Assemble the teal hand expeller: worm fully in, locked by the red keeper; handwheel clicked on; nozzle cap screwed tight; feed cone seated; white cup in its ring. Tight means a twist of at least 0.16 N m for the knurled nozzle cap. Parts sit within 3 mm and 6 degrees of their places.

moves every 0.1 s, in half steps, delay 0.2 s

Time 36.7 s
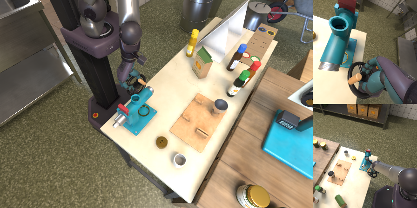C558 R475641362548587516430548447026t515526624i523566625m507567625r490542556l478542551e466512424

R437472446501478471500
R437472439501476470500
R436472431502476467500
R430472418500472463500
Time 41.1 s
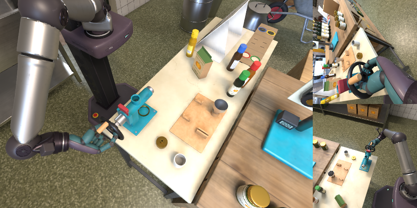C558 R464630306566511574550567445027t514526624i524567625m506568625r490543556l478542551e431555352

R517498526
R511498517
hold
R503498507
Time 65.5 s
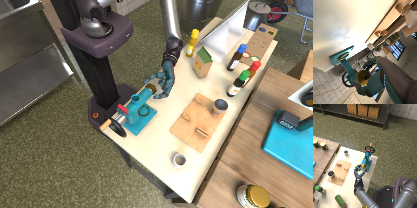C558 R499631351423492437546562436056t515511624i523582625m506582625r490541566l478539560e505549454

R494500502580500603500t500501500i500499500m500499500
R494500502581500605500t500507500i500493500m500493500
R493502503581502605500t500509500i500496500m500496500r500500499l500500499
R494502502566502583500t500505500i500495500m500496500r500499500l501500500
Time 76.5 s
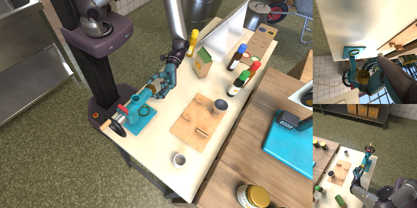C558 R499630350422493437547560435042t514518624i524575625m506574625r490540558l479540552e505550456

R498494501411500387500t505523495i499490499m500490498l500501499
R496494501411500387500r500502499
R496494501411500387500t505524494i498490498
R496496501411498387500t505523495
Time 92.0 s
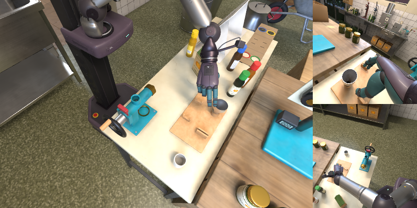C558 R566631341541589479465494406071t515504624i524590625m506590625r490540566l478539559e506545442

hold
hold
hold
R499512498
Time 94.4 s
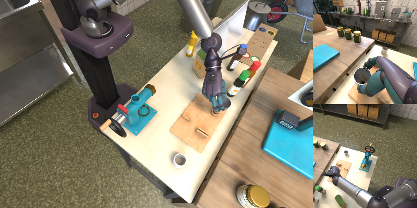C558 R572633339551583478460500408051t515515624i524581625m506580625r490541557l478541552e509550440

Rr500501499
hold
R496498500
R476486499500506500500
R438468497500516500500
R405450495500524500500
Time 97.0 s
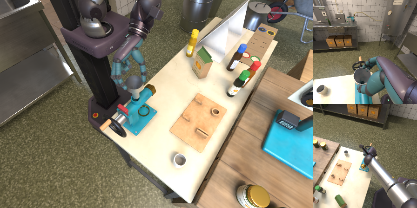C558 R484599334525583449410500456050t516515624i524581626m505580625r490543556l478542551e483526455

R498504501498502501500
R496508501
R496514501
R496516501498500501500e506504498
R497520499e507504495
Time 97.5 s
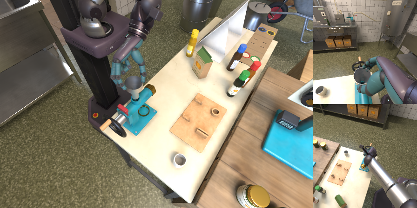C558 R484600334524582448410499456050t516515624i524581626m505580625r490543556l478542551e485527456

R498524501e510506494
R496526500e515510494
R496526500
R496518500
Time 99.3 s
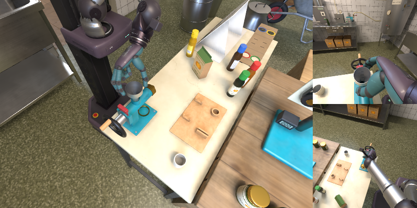C558 R483605334524582448410498456066t516506624i524588625m506587625r490542560l478540555e486528456

R540446443495500498500t500502500m500499500r500500501l500500501
R555462422492500497500t500505500i500495500m500495500r500500499l500500499
R569488410488500496500t500498500i500498500m500498500r500500501l500500501
R579512406485500495500
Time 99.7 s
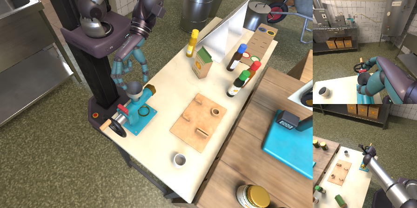C558 R487595329525581446410498456055t515513624i524583625m506584625r490540565l479539559e487527452

R579540408483500494500i500501500
R576562411479500491500
R568582417477500490500
R560596424475502491500
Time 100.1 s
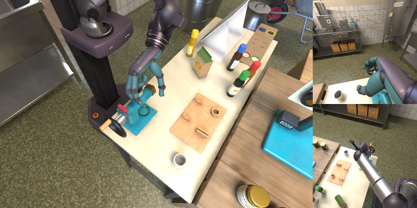C558 R501597313526575440410497457055t515512624i524582625m506582625r490540566l479539559e501538440

R555608433474502489500
R550618441475500491500e569648462
R546622449477500490500
R545624452479500491500
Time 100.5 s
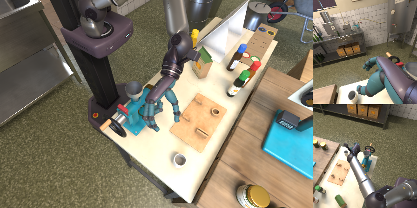C558 R512613300529564429409495458056t515512624i524582625m506582625r490540566l479539559e514561433

R546626453484500493500
R542618455490500496500
R529584469
hold
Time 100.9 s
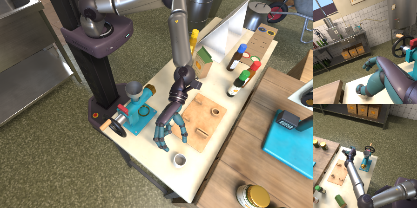C558 R522636290532554422409495459056t515512624i524582625m506582625r490540566l479539559e520586426

hold
hold
hold
hold
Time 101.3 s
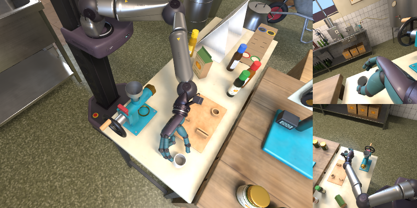C558 R524642288532553421409495459056t515512624i524582625m506582625r490540566l479539559e521592425

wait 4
R502514495
R505528491499498498500
R506540487
R504540488t500506500i500494500m500494500
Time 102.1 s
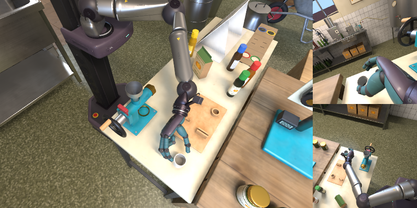C558 R524644287532553422409495459056t515512624i524582625m506582625r490540566l479539559e520594424

R503536490t500512500i500488500m500488500
R503530490t500507500i500492500m500492500
R500520494t500505500i500498500m500499500
Rt500509498i499497499m500499499r500500497l500500498
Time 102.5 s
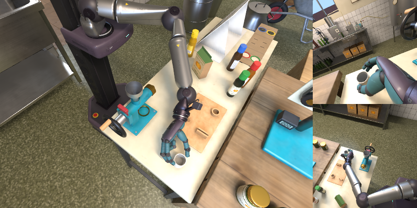C558 R525650286533552421409495459041t516518625i524575626m506574625r490540566l479539559e520599422

Rt500513498i499495499m500497499l501500497
Rt500511498m500496499r500500497
Rt499512498i499492499m500494499r500500497l501501497
Rr500500497
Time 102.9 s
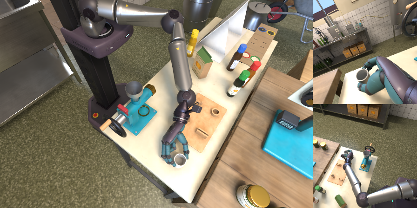C558 R526651285533552422409495458039t516520624i524575625m506574625r490540563l479539557e520600421

Rr500500497l500500498
R498498501r500500497l500500498
R498488501
R498476501r500501498l500501498
R497464499t500508498i500495499m500496499l500501498
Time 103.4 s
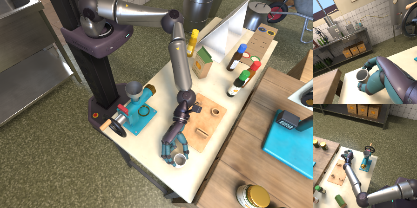C558 R525651285533553422409495459039t515520624i523574625m507574625r491540558l479540553e520600421

R497462499r499501498
R497472499t501509499r499501499l500501499
hold
Rt502511499r500502499
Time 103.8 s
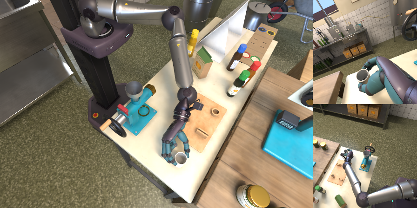C558 R525646285533553422409495458039t514519624i524574625m507574625r490541557l478541551e520596421

Rt502510498
hold
hold
R493482542t501509499
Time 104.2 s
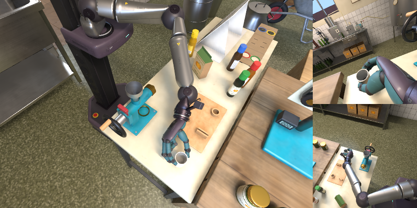C558 R525645285533553422409495458039t515520624i524574625m507574625r490543556l478542551e520595421

R488466582502500499500
R487458617t501511498i499494499m499495499
R491466627504502499500t501513498
R497486626i499493499m500494499
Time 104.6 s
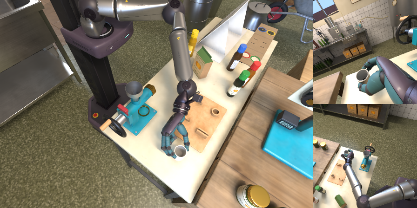C558 R524641296533553422409496458039t515520624i524574625m506574625r490543556l478542551e521590432

R499504627e481482618
R500520629502500499500e474496618
R497528631e467512621
R488528630502500499500e460526620
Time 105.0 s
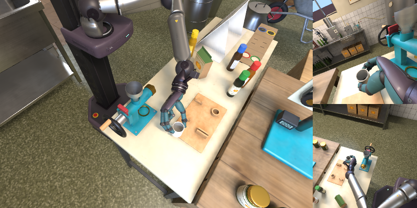C558 R524641321533554423409497459039t515520624i524574625m506574625r490543556l478542551e518587452

R479528629e451530619
R468522625504500499500e441528621
R460518615
R450510596
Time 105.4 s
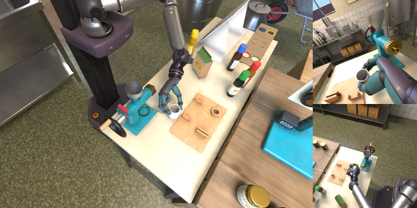C558 R521646343534554423409498458039t515520624i524574625m506574625r490543556l478542551e510591473

R443506573
R434500546
R429494522
R426492498502502499500t502509499i499496500m500496499
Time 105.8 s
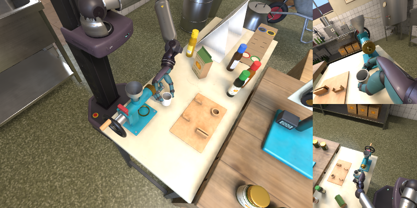C558 R513647354534555424409498458039t515520624i524574625m506574625r490543556l478542551e501592487

R426490478
R429490462
R435490455i500495499
R454494467
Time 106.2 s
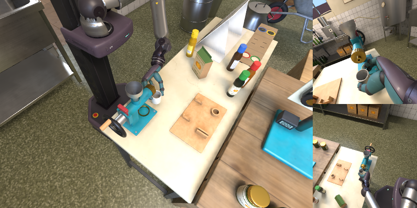C558 R501646352534555424409499459039t516520625i523574626m506574625r490543556l478542551e502588486

R475496482t500511498i500494499
Rt500512498m500495498
Rt500514497i499493499
hold
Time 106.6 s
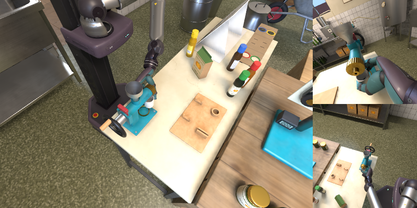C558 R495645348534555424409499459039t516520625i524574625m507574625r490543556l478542551e505586481

hold
R490500487499500503500t502512498m499494499
R479500474
R472500464499500503500
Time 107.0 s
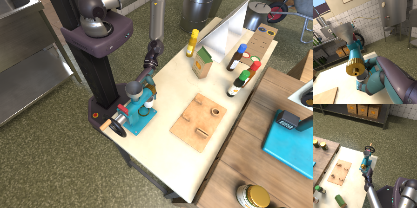C558 R495645348533555424409499459039t515520624i524574626m506574625r490543556l478542551e505586481

R471502464499500503500
R476504473
R483506483
R490508491
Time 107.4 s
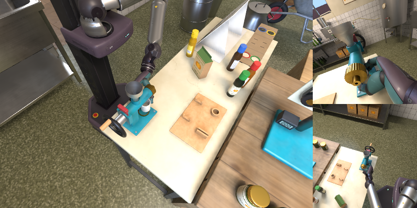C558 R491645342532555423409496459039t516520624i524574626m506574625r490543556l478542551e509587475

R494512496
R497516499
R498516501
R498512501t500513498
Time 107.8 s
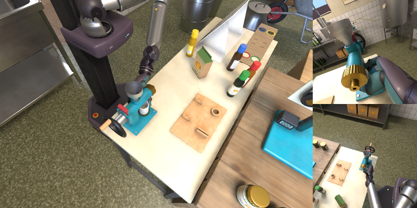C558 R490648341532555423409496459039t516520624i524574626m506574625r490543556l478542551e510589473

hold
R497502499
Rt500509499i500495499m500496499
Rt500509498
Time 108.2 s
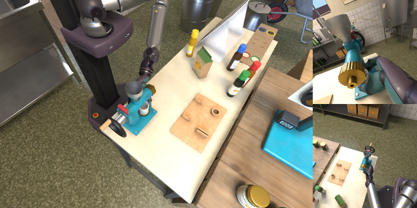C558 R490649341532555423409496459039t516520624i524574625m506574625r490543556l478542551e510590473

Rt500511498
Rt500506499i499497499m500498499
Rt500500501i499500500m499500500
R499502496t500498500i500502500m500502500
Rt500496500i500504500m500504500
R499500498t500494499i500507500m500507500r500499502l500499501
Ri500505500m500505500r500497503l500499503
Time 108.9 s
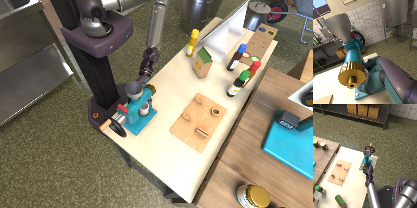C558 R490649340532555423409496459044t516517625i524576625m506576625r490543556l478542551e510590473

R493494509i500502500r500499505l500499503
R485490528r500499503l501499506
R479484543m501500500r500500502
R476482553t499500500r500500502l500500503
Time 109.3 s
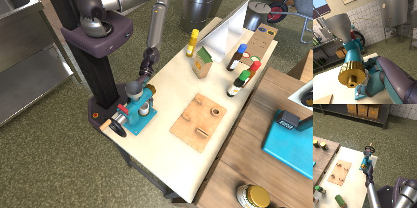C558 R489648343532555423409496459054t516512624i524581625m506581625r490541561l478540556e509590475

R478476558r500500502l500500502
R487472565r500500502
R495464573500500500500r500500502e428472583
R503460578r500500502l501499501
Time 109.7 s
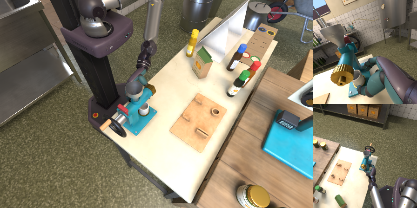C558 R486645352532555423409496459054t515512624i524581625m507581625r490541563l478540559e502587485

R506458579r500500502
R507458581
R505466567r500499501
R501478540
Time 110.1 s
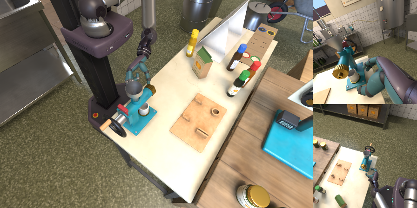C558 R487638366532555423409496459054t515512624i524581625m507581625r490541565l479539560e487582500

R500492515500500500500
hold
hold
hold
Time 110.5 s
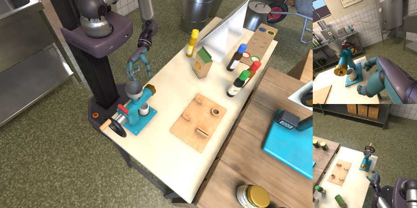C558 R488635371532555423409496459054t515512624i524581625m507581625r490540566l479539560e480581504

hold
hold
R499500498
R501500497
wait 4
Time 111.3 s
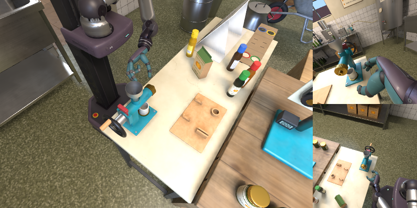C558 R488635371532555423409496459054t515512624i524581625m507581625r490540566l479539560e480581504

hold
hold
hold
hold
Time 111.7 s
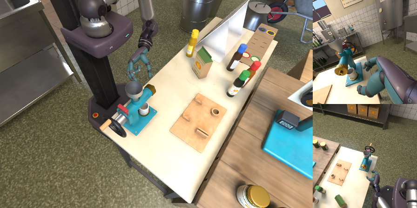C558 R488635371532555423409496459054t515512624i524581625m507581625r490540566l479539560e480581504

hold
hold
hold
hold
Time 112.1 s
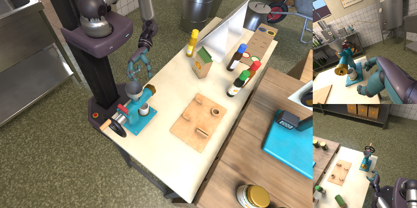C558 R488635371532555423409496459054t515512624i524581625m507581625r490540566l479539560e480581504

done
